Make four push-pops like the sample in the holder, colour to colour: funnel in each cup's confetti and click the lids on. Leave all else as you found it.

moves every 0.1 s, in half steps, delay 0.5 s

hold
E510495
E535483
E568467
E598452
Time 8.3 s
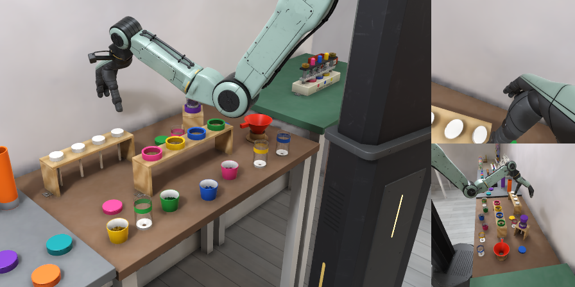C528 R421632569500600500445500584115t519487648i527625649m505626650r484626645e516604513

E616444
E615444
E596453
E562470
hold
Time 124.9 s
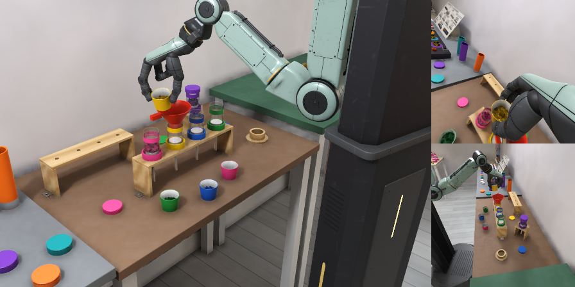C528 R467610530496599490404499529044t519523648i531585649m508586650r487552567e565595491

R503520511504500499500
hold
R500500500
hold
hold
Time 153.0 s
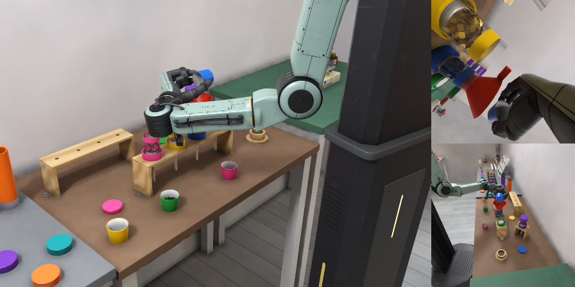C528 R490612560574489566433496574044t520523649i531586650m508587650r487552567e551595493

R500492500487510532500
R501492499487512532500
R503492497486512531500
R504494493486510531500
R506494492487510532500
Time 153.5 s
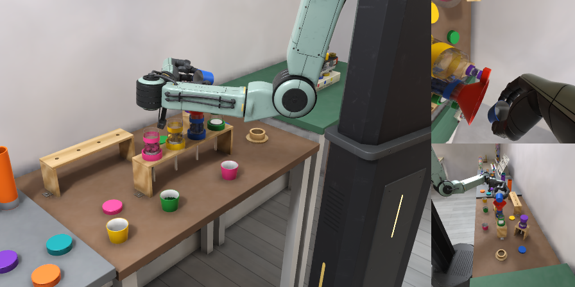C528 R490611561579521557444487582044t520523649i531586650m508587650r487552567e548594494

R506494489487510532500
R506496489486510531500
R507498487486512531500
R507498484486512531500
R509500480486510531500
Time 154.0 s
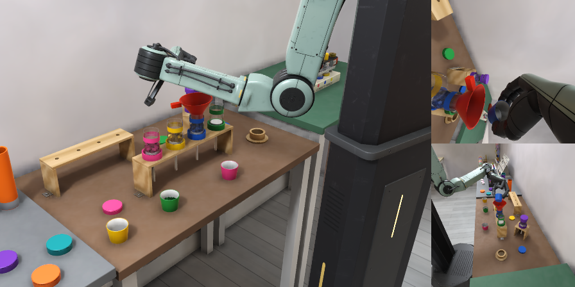C528 R490610559573553544458484589044t520523649i531586650m508587650r487552567e548594495

R510502479486510531500
R509502477487512532500
R510504476486512534500
R512508472484510532500
R513514468486510531500
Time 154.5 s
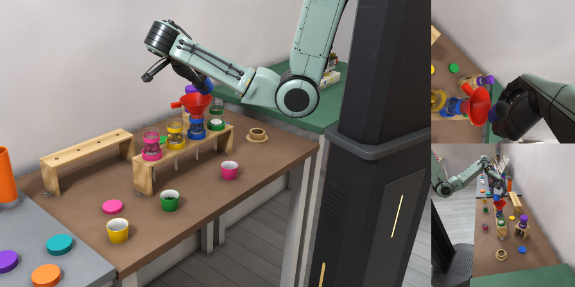C528 R491610555556578528473485595044t520523649i531586650m508587650r487552567e551595495

R513520459486510531500
R514526452487510530500
R515542441491506520500
R515560429494502508500
R512574429
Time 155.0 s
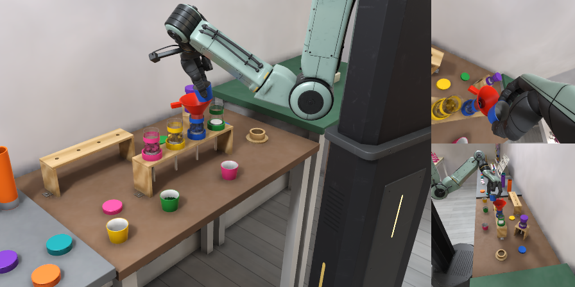C528 R493612547530595512486492599044t520523649i531586650m508587650r487552567e560595493

R510584436499500501500
R509592446
R507598456
R506602466
R504602476
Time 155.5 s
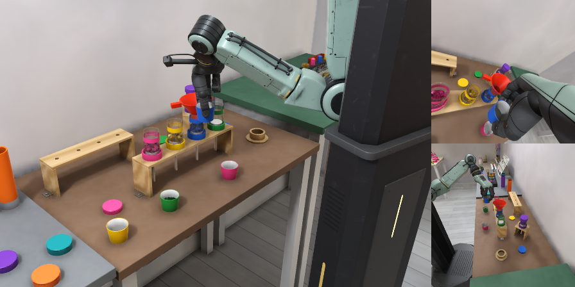C528 R496623532509600501494500600044t520523649i531586650m508587650r487552567e577594491

R502594484
R501584490
R501566496
R501550499
R499534499
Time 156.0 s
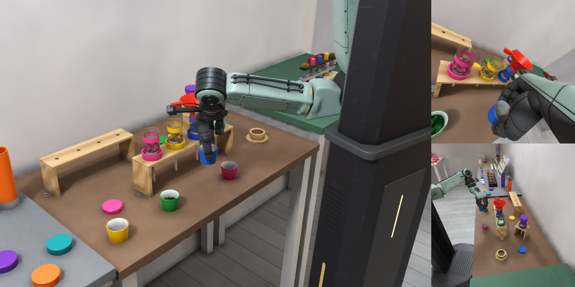C528 R498649517508600501494499600044t520523649i531586650m508587650r487552567e585593495

R500522500500500500500
R500510500
hold
hold
Rt500507499i499496499m500497499
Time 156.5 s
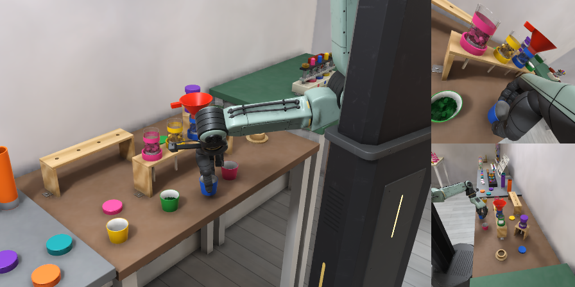C528 R499671515509600501494500600044t520523649i531586650m508587650r487552567e583593495

Rt500502500i500499500m500499500
Rt500499500i500501500m500501500
hold
Rt500499500i500501500m500501500
R500496500i500501500m500501500
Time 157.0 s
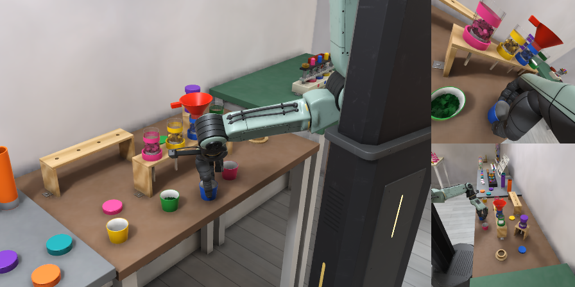C528 R499674515509600501494500600044t520523649i531586650m508587650r487552567e582594495

R500480500t500497500i500503500m500503500
R500456500t500494500i500508500m500507500r500498504
R501430501t500492500i500510500m500509500r500498506
R504408501t500490500i500511500m500511500r500499506
R508398503t500489500i500511500m500511500r500499507
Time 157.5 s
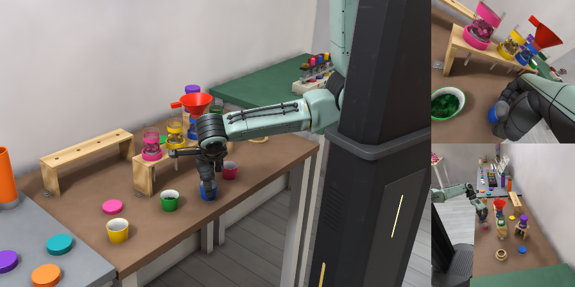C528 R499674515509600501494500600048t520521649i531588650m508589650r487552567e582594495

R511394506t500489500i500511500m500511500r500499506
R514394511503500500500t500489500i500511500m500511500r500498505
R517396520t500489500i500511500m500511500
R515400535t500489500i499510500m500511500
R510406550t500491500i499509500m500509500r500500501
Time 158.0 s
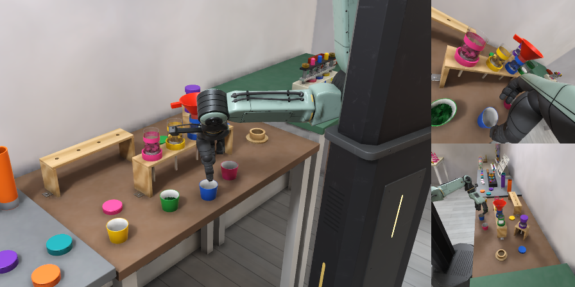C528 R499655515508600501494500600070t519511649i531600650m508601650r487550573e585593495

R497422565
R482440579503500500500i500502500
R468458590
R457472596
R450488597
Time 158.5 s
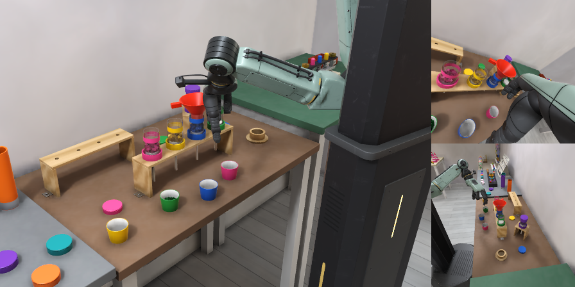C528 R503627521508600501494499600106t519493649i531618650m508618650r487548579e588592494

R446498593
R454516573504500501500
R467534549
R483542523
R496544504
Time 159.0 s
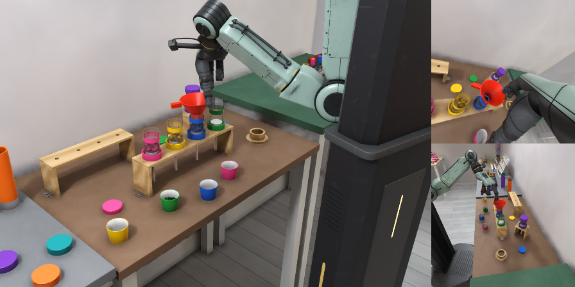C528 R496614544508600501494499600113t519490648i530622650m508622650r487548580e573595489

R503542497
R503536497
R501522499
hold
hold
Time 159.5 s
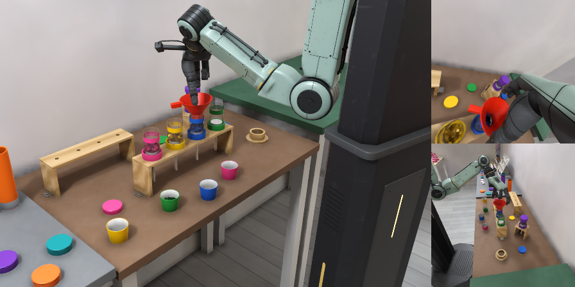C528 R487621559508600502494498600113t519490648i531622650m508622650r487548580e561595493

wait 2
Rt500504500i500498500m500497500
Rt500508500i500494500m500494500
Rt500510500i500491500m500491500
Rt500511500i500490500m500490500
Rt500506500i500490500m500489500
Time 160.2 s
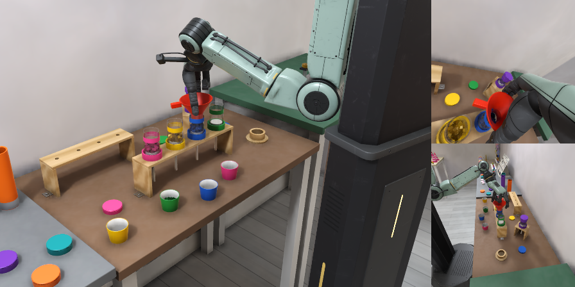C528 R487627558507600503494497600113t519490648i530622650m508622650r487548580e564595492

Rt500501500i500502500m500495500
Rt500503500i500501500m500501500
R500498500t500509501i500499500m500500499r500500499
R500490500t500513501i500493501m500497500r500500496
R499480499t501514501i500492501m500493500
R499474499r500500496
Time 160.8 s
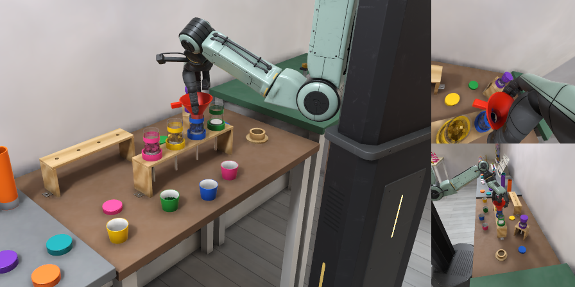C528 R487627558507600503494497600089t519502648i531611650m508609650r487548580e564595492

R499472499i499492500r500500497
R503474503499500501500r500500497
R511476511r500500497
R528480531499500504500r500501497
R546486550497500506500
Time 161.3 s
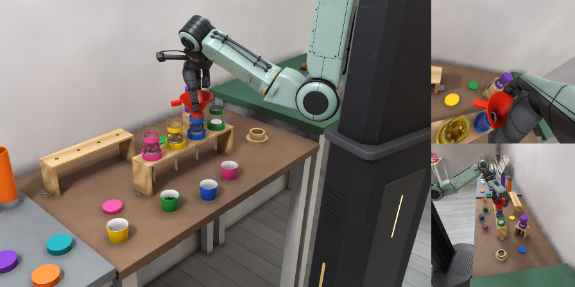C528 R487625558507600503494497600086t519505649i531612650m508609650r487548577e564595492

R558494558497502506500r500501497
R556496560499502507500
R542502546
R527506527500500503500r500502498
R513506513
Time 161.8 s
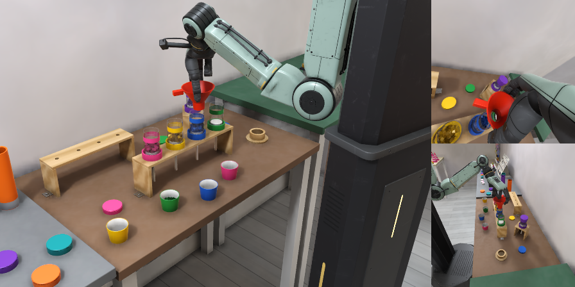C528 R490618561505600502494498600086t520504649i531611650m508608650r487549572e563595492

hold
hold
hold
hold
R500510500501500499500
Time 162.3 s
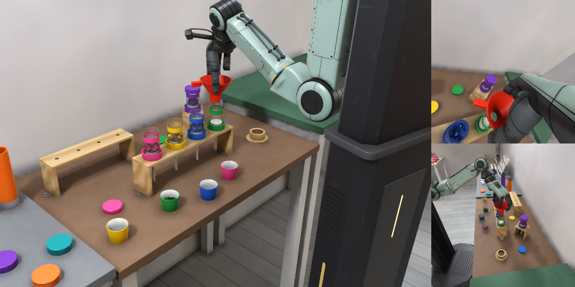C528 R502618574500600499494501600086t520504649i531611650m508608650r487550568e565595490

R499520499500500497500
R499522499
R500520500
R500520500
R500520500
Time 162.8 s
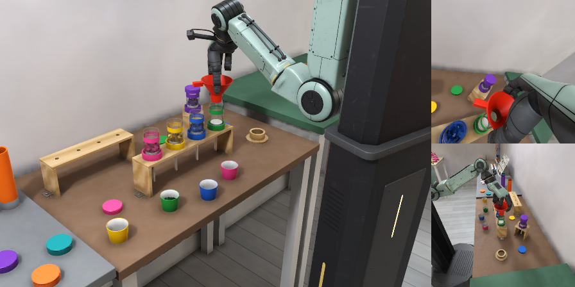C528 R503618575500600500494500600086t520504649i531611650m508608650r487552567e565595490

R500520500
R500518500
R500510500
hold
hold
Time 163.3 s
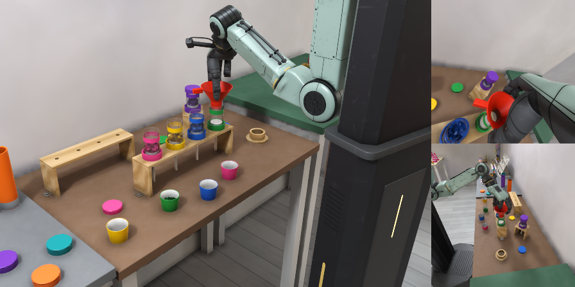C528 R503623575501600500494501600086t520504649i531611650m508608650r487552567e567595489

hold
Rt500506500i500497501m500497500
Rt500501500i500499500m500499500
Rt500499500i500501500m500501500
hold
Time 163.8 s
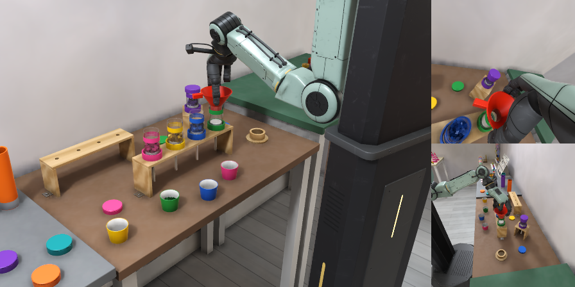C528 R503627575501600500494500600086t520504649i531611650m508608650r487552567e567595488

Rt500499500i500501500m500501500
R501500501i500501500m500502500
R500500503t500496500i500505500m500506500r500500501
R500496506t500491500i500508500m500509500r500498506
R500480503t500489500i500509500m500511500r500497508
R499460496i500504501r500497508
R490452473500498503500r500499506
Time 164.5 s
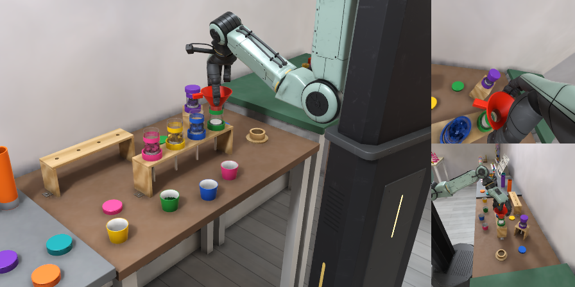C528 R503627575501600500494500600090t519502649i531613650m508609650r487552567e568595488

R481450446499496507500r500500504
R475456423497496511500
R471462408497496511500
R468468402497496511500r500500501
R467476401496494513500
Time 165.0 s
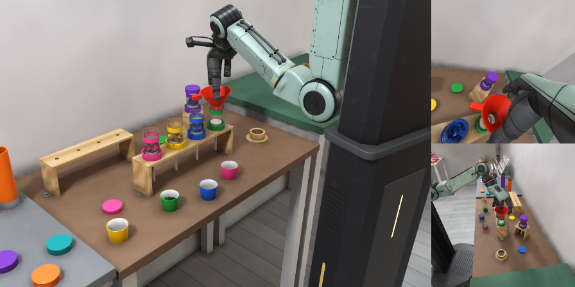C528 R502621574501600500494500600113t519490648i531624650m508622650r487548576e566595489

R468486405496494513500
R471492408496496513500
R470502409496496513500
R471514411497494511500
R471526411497494511500
